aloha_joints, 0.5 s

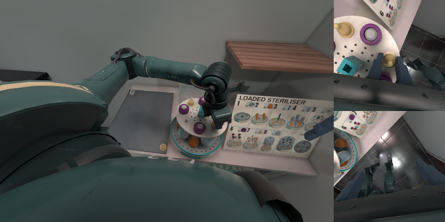R joints 106 52 -86 112 -75 101 -118, 404 -213 358, 0 0 -100, 0 -100 0, 110. L joints 81 34 -82 120 -106 80 35, 408 38 244, 22 -26 -94, -77 -64 -1, 27. Torso joints 490. Base. Head 36 49. Camera 92 47 595, 53 39 -75, 59 -80 0
[1.417, 0.600, -1.424, 2.092, -1.854, 1.398, 0.604, 0.24, 1.848, 0.913, -1.509, 1.955, -1.303, 1.764, -2.068, 1.00, 0.490, 0.000, 0.000, 0.000, 0.636, 0.850]

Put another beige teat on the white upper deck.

[1.376, 0.609, -1.448, 2.086, -1.907, 1.361, 0.594, 0.21, 1.848, 0.913, -1.509, 1.955, -1.303, 1.764, -2.067, 1.00, 0.490, 0.000, 0.000, 0.000, 0.635, 0.849]
